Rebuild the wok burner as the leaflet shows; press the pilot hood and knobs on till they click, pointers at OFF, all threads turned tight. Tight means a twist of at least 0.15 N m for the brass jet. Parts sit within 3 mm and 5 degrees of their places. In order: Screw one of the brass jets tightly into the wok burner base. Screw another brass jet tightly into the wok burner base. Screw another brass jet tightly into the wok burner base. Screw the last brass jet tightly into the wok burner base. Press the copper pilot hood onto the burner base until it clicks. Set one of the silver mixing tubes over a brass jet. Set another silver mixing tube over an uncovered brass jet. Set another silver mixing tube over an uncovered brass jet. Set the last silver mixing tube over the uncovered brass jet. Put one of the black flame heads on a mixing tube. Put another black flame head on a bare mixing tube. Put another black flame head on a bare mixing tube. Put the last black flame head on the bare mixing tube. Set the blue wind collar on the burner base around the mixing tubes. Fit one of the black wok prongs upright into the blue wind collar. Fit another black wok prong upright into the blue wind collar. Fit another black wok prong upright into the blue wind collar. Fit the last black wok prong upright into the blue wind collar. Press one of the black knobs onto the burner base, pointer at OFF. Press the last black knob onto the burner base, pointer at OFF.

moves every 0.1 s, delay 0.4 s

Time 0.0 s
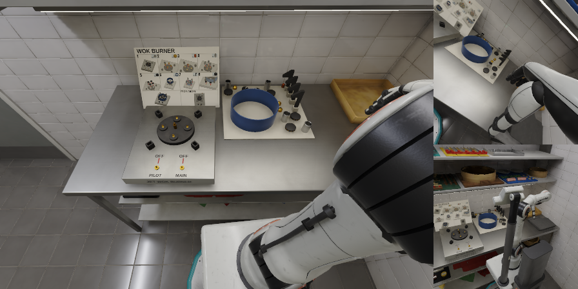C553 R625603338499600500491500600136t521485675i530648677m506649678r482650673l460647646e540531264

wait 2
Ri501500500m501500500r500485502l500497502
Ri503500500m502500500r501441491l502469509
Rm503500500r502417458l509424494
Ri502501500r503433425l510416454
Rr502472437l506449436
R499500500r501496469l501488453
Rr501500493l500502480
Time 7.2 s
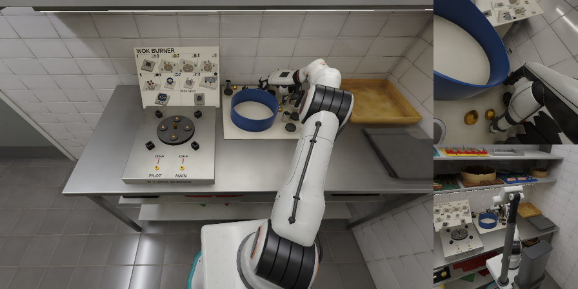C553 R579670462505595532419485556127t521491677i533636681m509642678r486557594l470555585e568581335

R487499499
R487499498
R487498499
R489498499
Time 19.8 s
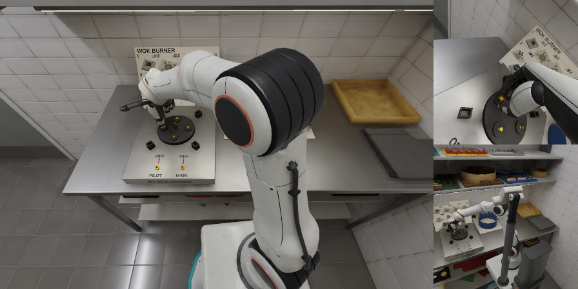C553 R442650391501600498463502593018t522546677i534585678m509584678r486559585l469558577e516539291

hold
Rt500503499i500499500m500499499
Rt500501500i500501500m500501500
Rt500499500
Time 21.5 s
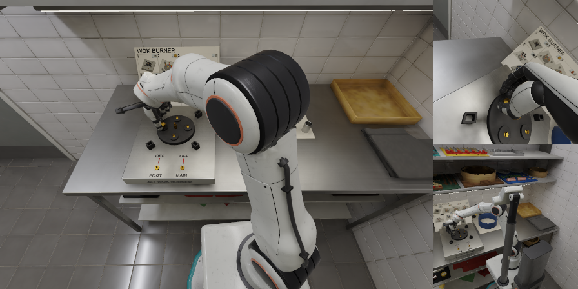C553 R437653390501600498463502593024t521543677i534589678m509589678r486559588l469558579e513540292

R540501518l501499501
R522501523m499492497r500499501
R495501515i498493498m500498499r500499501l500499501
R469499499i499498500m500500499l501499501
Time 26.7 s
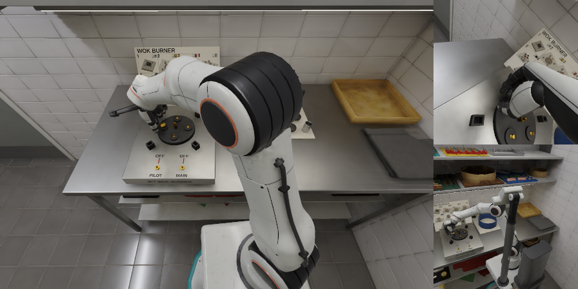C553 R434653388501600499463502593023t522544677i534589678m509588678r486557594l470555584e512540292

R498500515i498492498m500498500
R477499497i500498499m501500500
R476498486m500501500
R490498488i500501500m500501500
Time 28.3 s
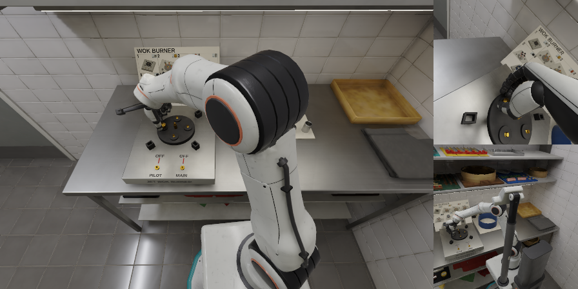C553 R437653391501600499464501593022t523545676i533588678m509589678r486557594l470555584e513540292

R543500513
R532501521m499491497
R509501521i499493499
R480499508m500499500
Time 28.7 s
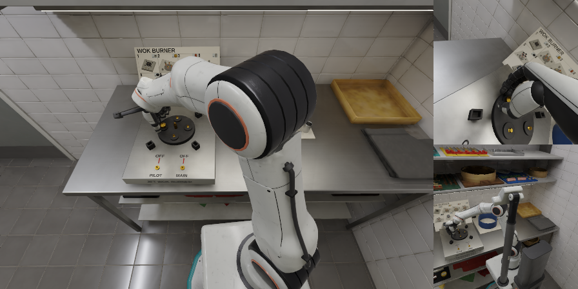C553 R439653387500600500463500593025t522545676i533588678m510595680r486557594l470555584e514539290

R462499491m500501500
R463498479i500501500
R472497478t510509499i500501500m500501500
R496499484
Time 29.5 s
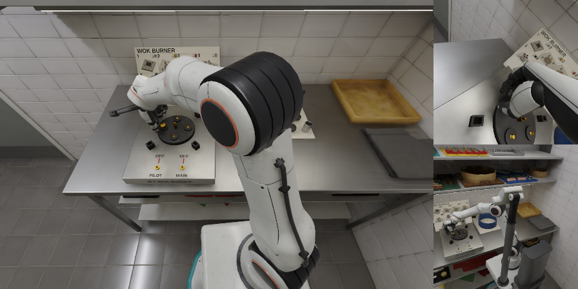C553 R434653388501600499464501593023t522544677i534589678m509589677r486557594l470555584e512540292

R509501521i498493499
R480499508
R462499491i500499500m500501500
R463498479
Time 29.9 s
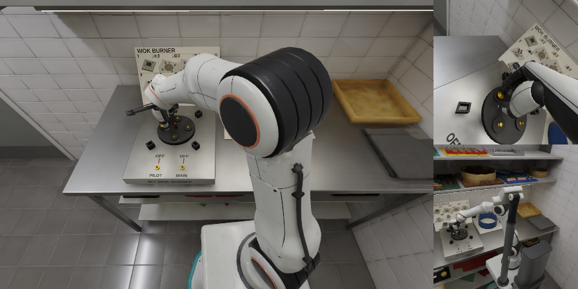C553 R447653391500600500464500593026t522544677i535594679m509590678r486557594l470555584e517538290

R471497478t509508499i500501500
R496499483t503506499
R519500491t500501500
R537498504
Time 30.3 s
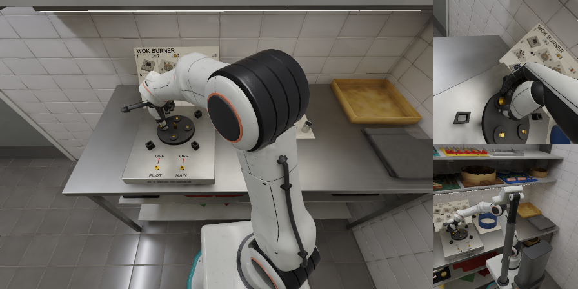C553 R438654392501600498464502593031t516536678i534588678m509589678r486557594l470555584e513540294

R543499514
R531501521m499491498
R510501522i499493498m500497499
R480499508
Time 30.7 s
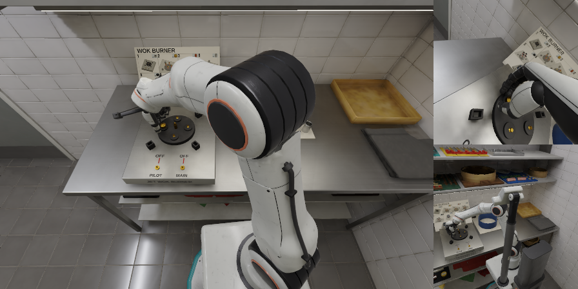C553 R439653387500600500463500593026t522545676i533589678m510594679r486557594l470555584e514539290

R462499490i500499500m500501500
R462498479
R471497478t511508499i500501500
R497499484
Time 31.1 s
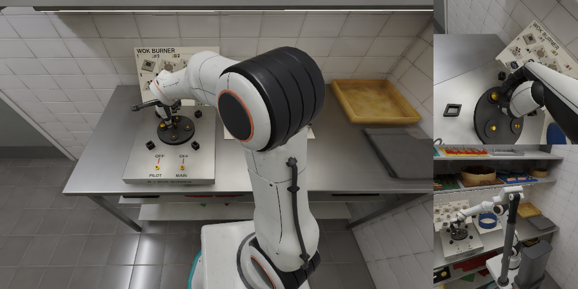C553 R447653395500600499464501593023t521544677i534588678m509588678r486557594l470555584e517539292

R520499491t501501500
R537498504t499500500
R543499514
R532501521m499491497
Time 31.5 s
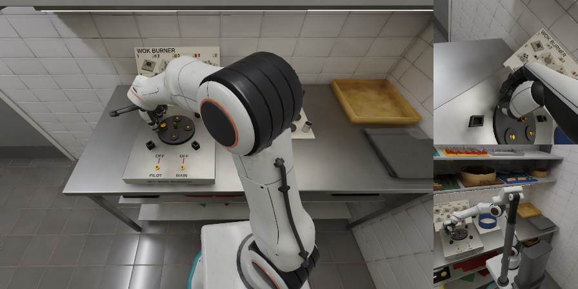C553 R434653388501600499464501593023t522544676i534588678m509589678r486557594l470555584e512540292

R511501521i498493499m500497499
R485500506
R474499490i500499500m500501500
R483498487
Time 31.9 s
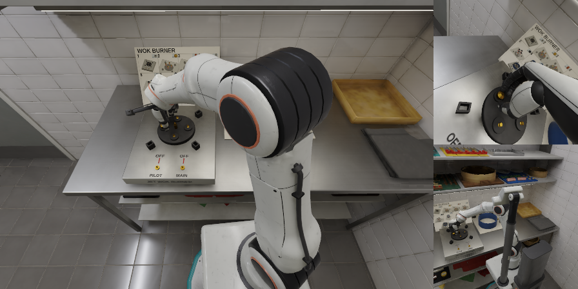C553 R447653391500600500463500593026t522545676i535594679m509590678r486557594l470555584e517538289

R496497492t506503500i500501500
R503498497t505505500
hold
Rt502503499
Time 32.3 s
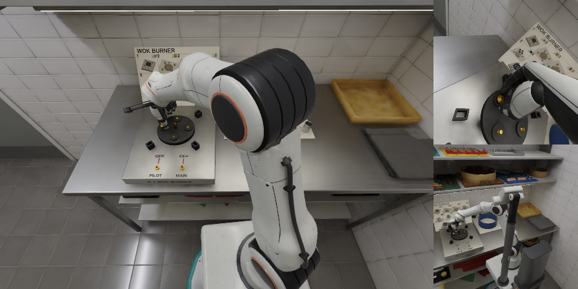C553 R442654392501600499464501593026t517541677i534588678m509588677r486557594l470555584e515540293

Rt501503499
Rt500503499i500497500m500498500
R500500500t499501500i500495500m500496501
R500502500i500495500
Ri500495500m500495500
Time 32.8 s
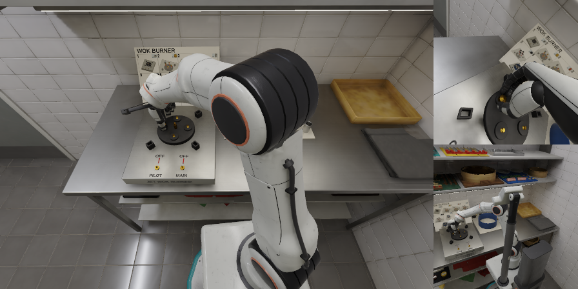C553 R442653391500600499464501593024t522543677i534589678m509589677r486557594l470555584e515539292

Ri500495500m500500499
Ri500495500
Rt500503499i500499499m500498499
R502500499500502500500t501516496i499494498m500492498r500500498l500501499
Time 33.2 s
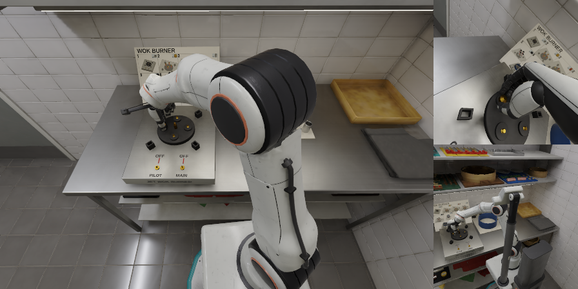C553 R442654391500600499464501593021t522542677i534584678m509586679r486557594l470555584e514539292

R502500499500505500500t502528491i497488495m499486495r500500496l501500496
R502500499500510500500t503537487i496484494m499481492r500500496l501501496
R502500499500514500500t503535487m499481491r500500496l501501496
R502500499500516499500i497485494m499480490r500500496l501501496
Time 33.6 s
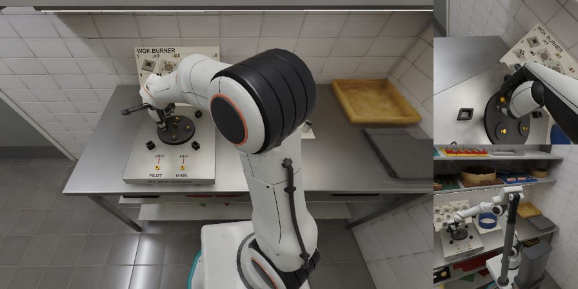C553 R442654391500600499464501593020t522542677i534581678m509586678r486557594l470555584e514539292

R503500499500516499500t506535487m498479490r500501496
R504499500499516499500r500501496l500501497
R504499500499516499500t510534487r500501496l500501497
R504499500499513499500
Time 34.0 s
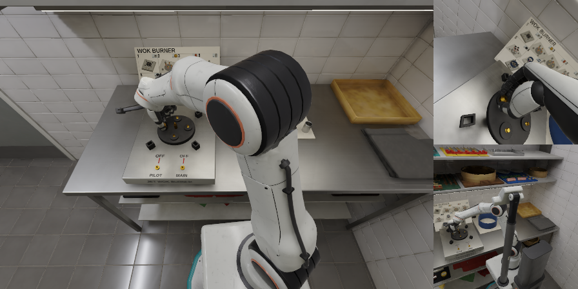C553 R442654391500600500480500598017t519545676i533579678m509587679r486557588l470557579e513540291

R504499500499509499500t512534487r499501497l500501497
hold
Rm500478489r500502498l500501498
hold
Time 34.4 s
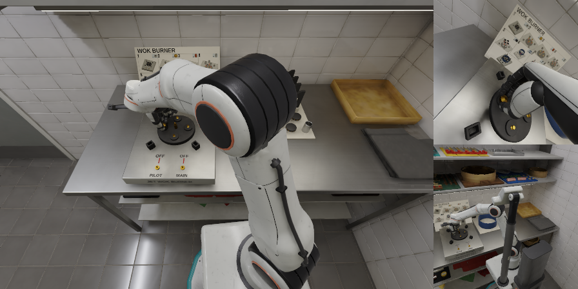C553 R442654391500600500502500600016t516546676i534578677m508587679r486558583l470558575e510541292

hold
R503499499499504500500t512535487r499502499
R503499499499508500500
R503499499499513500500
R503499499499517499500t513535487
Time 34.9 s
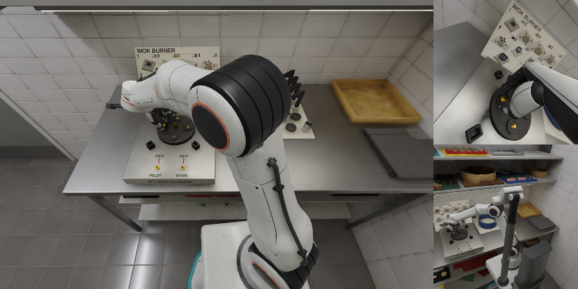C553 R442654391500600500507500600016t517545676i534579678m509587679r486560580l469559572e509541292

R503499499499518499500
R502500499499518499500t515535488
R502499499499515500500
R502499499498510500500
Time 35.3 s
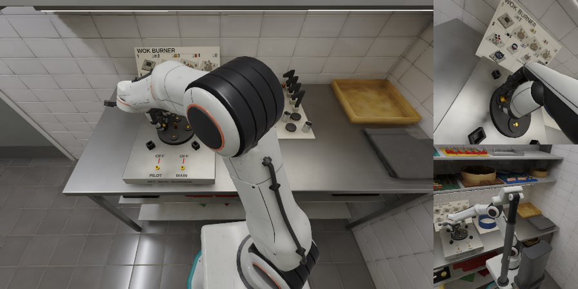C553 R442654391500600500520500598016t517545676i534579678m510587679r486561580l469559572e507542293

Rt517535487m498477489
R501500499499502500500
hold
hold
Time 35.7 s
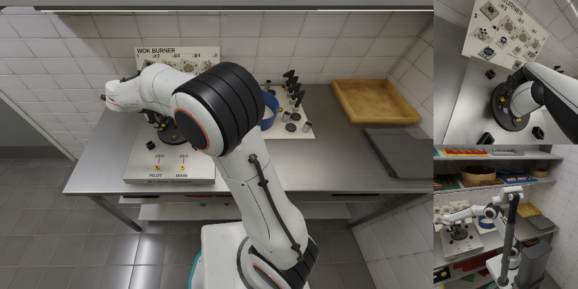C553 R442654391500600501542499591016t517545676i534579678m510586679r486561580l469559572e502545295

Rt514527491i497488495m498483492
Rt505509498i499496499m499494498
Rt500499500i500501500m500501500
Rt500498500i500501500m501502500
Rt501498500i500502500m501503500
R502499499t501498500i500502500m501503500
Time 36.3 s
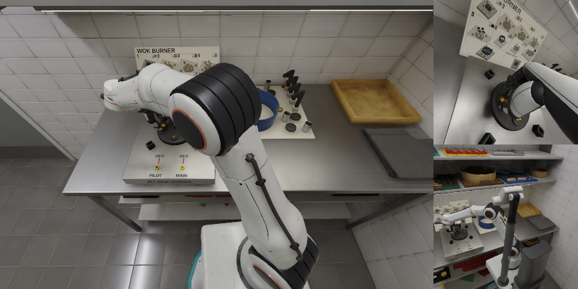C553 R442654391501600500544500590016t517545676i535579678m508586679r486561580l469559572e501546296

Rt502495500i500507500m500505500r500499502l500499502
Rt503494500i500514500m500506500r500500505
Rt503497500i499512500m499504499r500498505l501497507
Rt503500500i499506500r501496506l501498505
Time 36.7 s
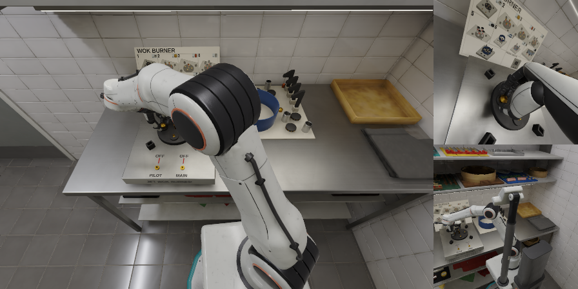C553 R442654391500600500544500590022t516542676i535582678m509589679r486561580l469559572e501546296

Ri499500500r500497506l502497505
R501497500r500498505l501498504
R501496500
Rr500500503l500500502
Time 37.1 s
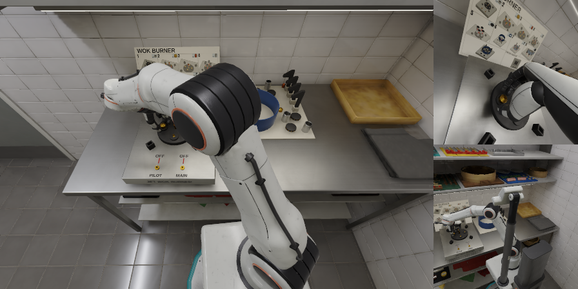C553 R442654391500600499544500590036t520537676i534595678m509595678r486559585l469556577e501546296

Rl500501502
Rr500501502
Rl501501502
R501498499t500497500i500503500m500503500
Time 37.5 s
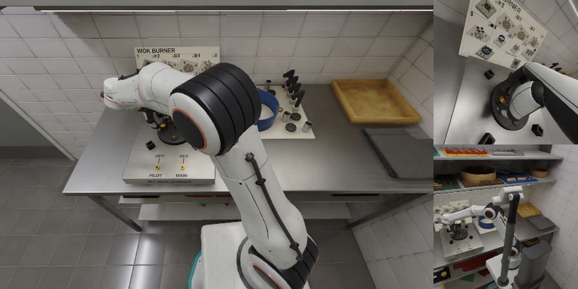C553 R442653391500600499544500590035t521538676i534594678m509595678r486556591l470554582e501546296

R502492499t500491500i500509500m500509500r500500501
R504484500t500486500i500514500m500514500
R512476504501498499500t501484500i500516500m500516500
R524473508501495498500t501483500i500516500m500516500
R541481514501491497500t500483500i500517500m500516500
R554490521502488497500t500483500i500517500m500517500
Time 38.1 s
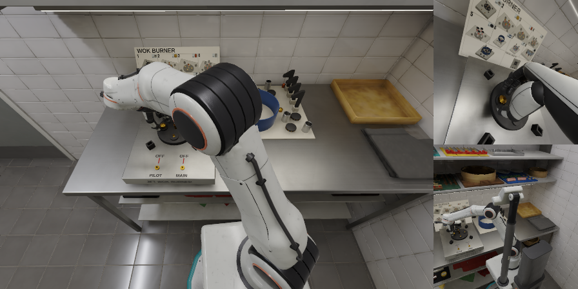C553 R443652391500600499544500590043t521535677i534598678m509599678r486557594l470555585e502546296

R561496523503487497500t500483500i500517500m500517500
R561496522504487496500t500483500i500515500m500516500
R562496522504487496500i500510500
R562496522504487497500
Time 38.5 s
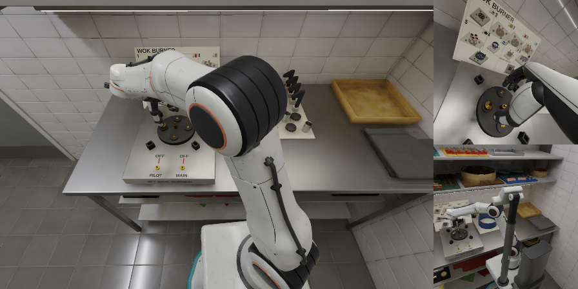C553 R453643395503600501537498593086t522513677i534620678m509620678r486557594l470555585e509541292

R562496522504488497500
R562496522505488497500m500501500
R560496522505488497500
R555496520505488498500
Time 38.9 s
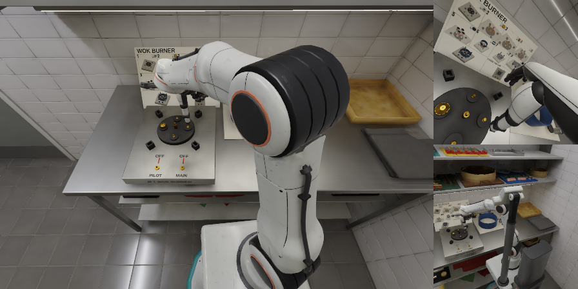C553 R478642406508600506517493598128t521491677i534641678m509641678r486557594l470555585e522536288

R544497516504491498500
R536497512503493499500
R527497510502495499500
R523497508502496499500
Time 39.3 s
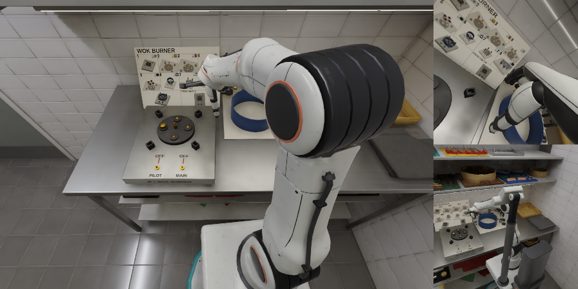C553 R504640416510599513498487599131t521490677i534642678m509642678r486557594l470555585e530535286

R519498507502497499500
R518497506502497499500
R517498505502497499500
R516499504502497500500
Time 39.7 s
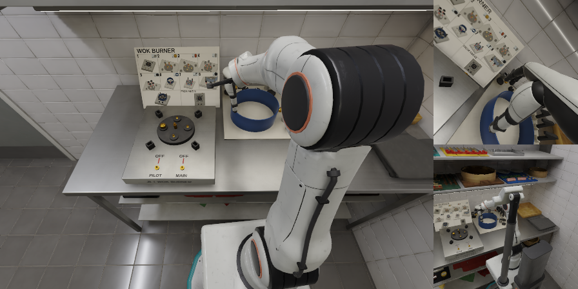C553 R520640422509598518485484598131t521490677i534642678m509642678r486557594l470555585e534535288

R516499504501497500500
R516499505501497499500
R518499506501496499500
R520498506502496500500
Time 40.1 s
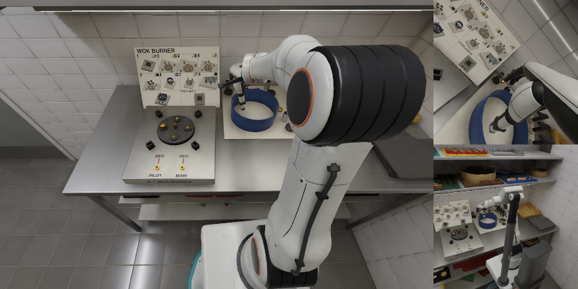C553 R527639426510597521480482596131t521490677i534642678m509642678r486557594l470555585e536535289

R525497508502495500500
R530498510502494499500
R539498514503491499500
R547497516504489499500
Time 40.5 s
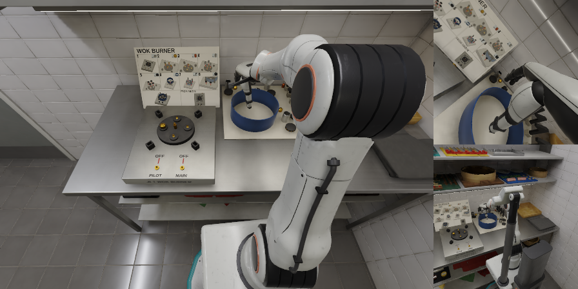C553 R534639428509597522475481595131t521490677i534642678m509642678r486557594l470555585e539536292

R556498520505488500500
R559502522505487500500
R555516520505488500500
R547529516504490500500
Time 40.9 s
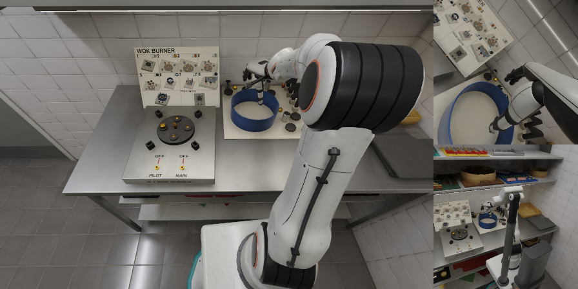C553 R547638433507596526465478591131t521490677i534642678m509642678r486557594l470555585e543538296

R532538510503494500500
R517540505502497500500
R506532501
R500520500
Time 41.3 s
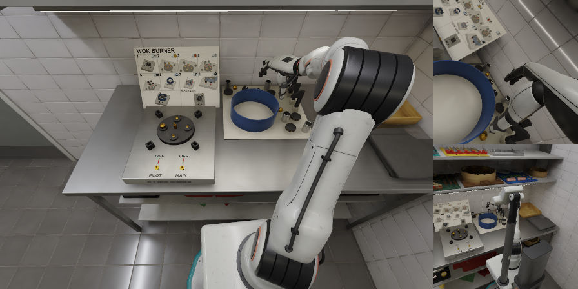C553 R570640443502594534449472581131t521490677i534642678m509642678r486557594l470555585e556547309

R499509499
hold
hold
hold
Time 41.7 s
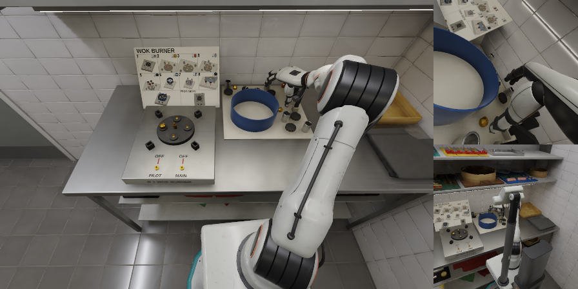C553 R580656447499593536443470577131t521490677i534642678m509642678r486557594l470555585e564557318

hold
R499499499
R498499499
R497499499
hold
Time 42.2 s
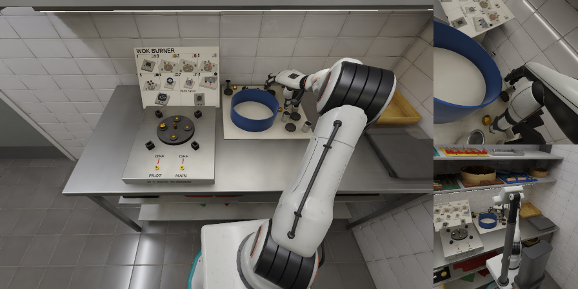C553 R580659447500593536444470577131t521490677i534642678m509642678r486557594l470555585e565558319

hold
hold
R501504499
R501509499501500500500
R501512499
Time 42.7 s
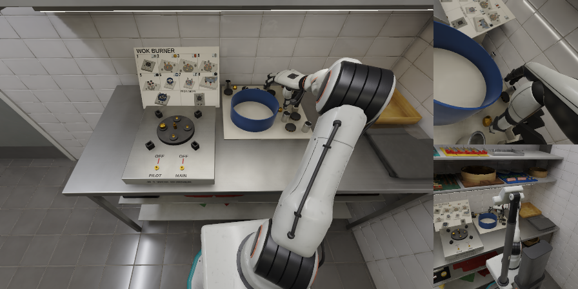C553 R579659447500593536444470577131t521490677i534642678m509642678r486557594l470555585e564557319

R500512499
R500512499
R500510499
R500504499
hold
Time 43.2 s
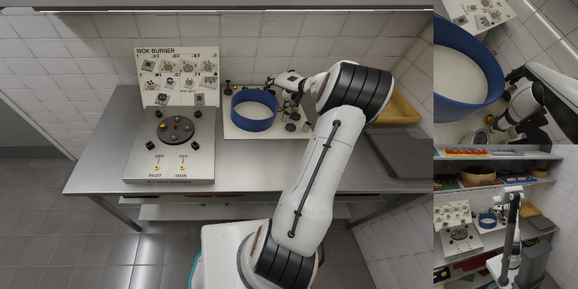C553 R579662447500593537444469577131t521490677i534642678m509642678r486557594l470555585e565559320

hold
R497499503
R494499507
R493499510
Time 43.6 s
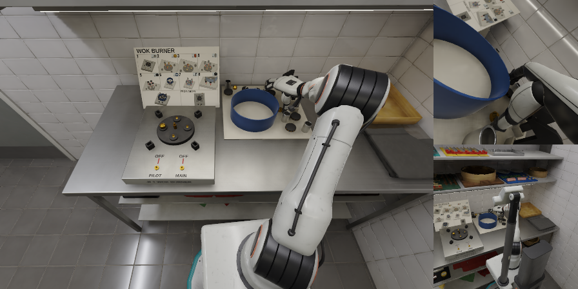C553 R580667447500593537444469577131t521490677i534642678m509642678r486557594l470555585e566561322

R493499510
R493499510
R493498511
R493499511
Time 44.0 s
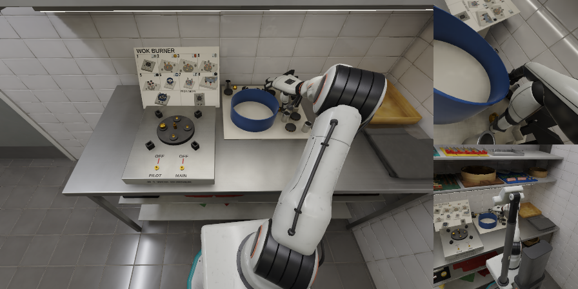C553 R578667449499593537444469577131t521490677i534642678m509642678r486557594l470555585e565561322

R493499510
R493498510
R493498510t500501500
R494498508
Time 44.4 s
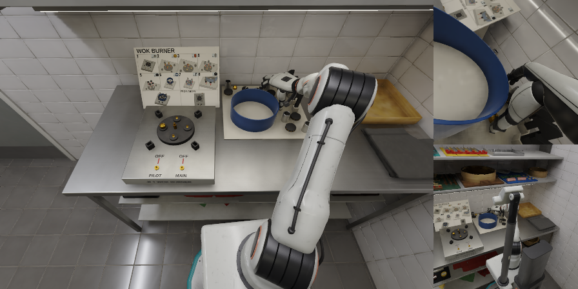C553 R575667454500593537444470577131t521490677i534642678m509642678r486557594l470555585e564564325

R496496505
R499489501
R500483499
R501481498
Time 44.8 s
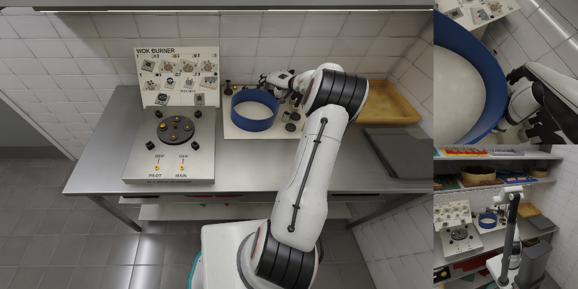C553 R572667459500593537444470577131t521490677i534642678m509642678r486557594l470555585e563566328

R500484499
R500490499
hold
R500499499
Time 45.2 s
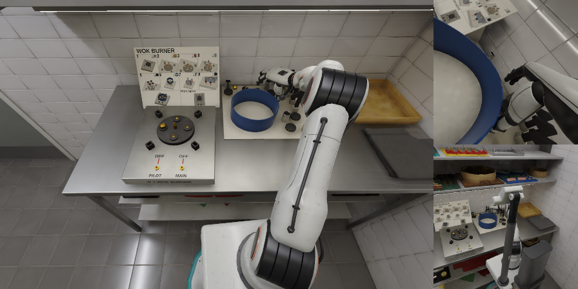C553 R572662460500593537444469577130t521491677i534642678m509642678r486557594l470555585e562565327

hold
Rt500503500i500498500m500498500
Rt500509500i500493500m500492500
R500498499t500512500i500489500m500488500
R500496499t500511500i500490500m500488500
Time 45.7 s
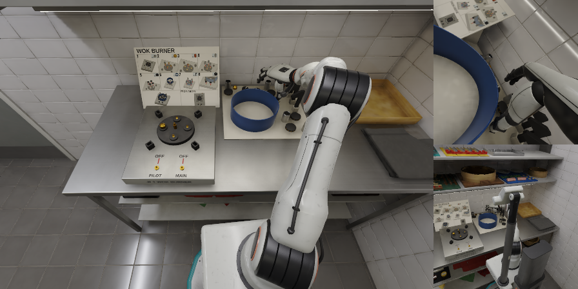C553 R572659460500593537444469577130t521491677i534642678m509642678r486557594l470555585e562564326

R500494499t500511500i500490500m500488500
R500493498t500511500i500490500m500488500
R500493498499500500500t500511500i500490500m500488500
R500494498498499500500t500510500i500490500m500488500
R501494498497499500500t500509500i500489500m500488500
